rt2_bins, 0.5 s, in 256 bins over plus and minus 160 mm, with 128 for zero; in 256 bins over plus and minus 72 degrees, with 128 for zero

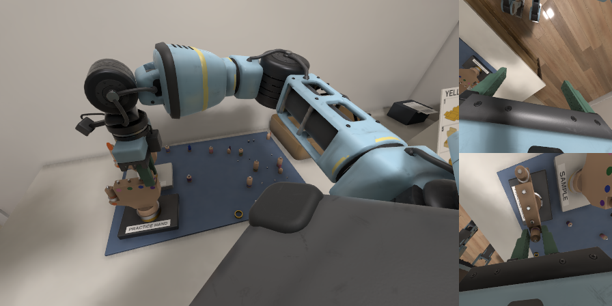R 503 -190 169, -1 -1 -100, 75 -66 0, 25. L 322 173 367, 0 0 -100, 0 100 0, 110. Base. Head -52 40. Camera 177 -67 487, 47 -61 -64, -79 -61 0

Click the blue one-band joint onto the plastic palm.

0 127 127 145 128 128 128 175 128 128 128 128 128 128 0 128 128 128 128 128
